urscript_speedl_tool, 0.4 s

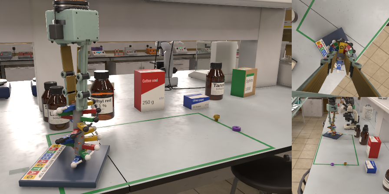R -192 190 717, 0 100 0, 79 0 -61, 29. Base. Camera 1296, 0 24 97, 100 -1 0

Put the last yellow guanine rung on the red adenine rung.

speedl(in_tool([0.000, 0.000, 0.002, 0.00, 0.00, 0.00]), a=5)
rq_move(180)
set_base([0.000, 0.000, 0.000])
